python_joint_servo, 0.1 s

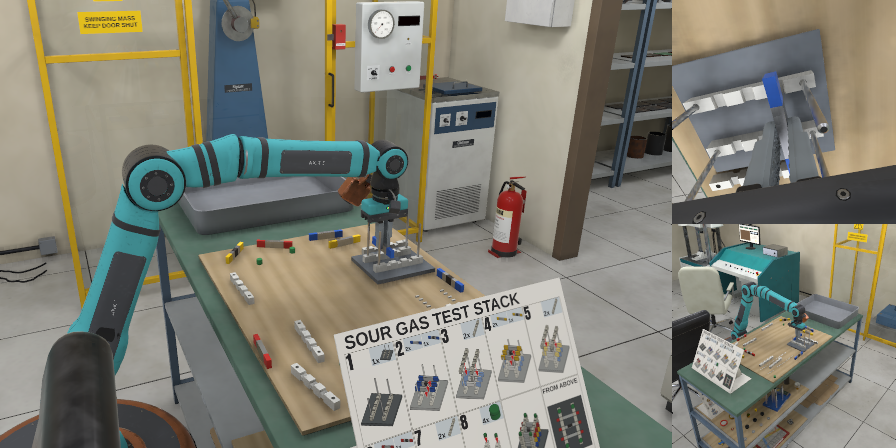R joints -46 17 80 0 83 -93, 597 553 87, 0 0 -100, -66 -75 0, 9. Base. Camera 1065 -829 758, -37 84 -39, 92 40 1
arm.servo_j([-0.801, 0.296, 1.393, 0.002, 1.449, -1.618])
arm.gripper.move(0.009)
base.move(0.000, 0.000, 0.000)

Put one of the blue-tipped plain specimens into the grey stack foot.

arm.servo_j([-0.800, 0.298, 1.416, 0.003, 1.426, -1.621])
arm.gripper.move(0.000)
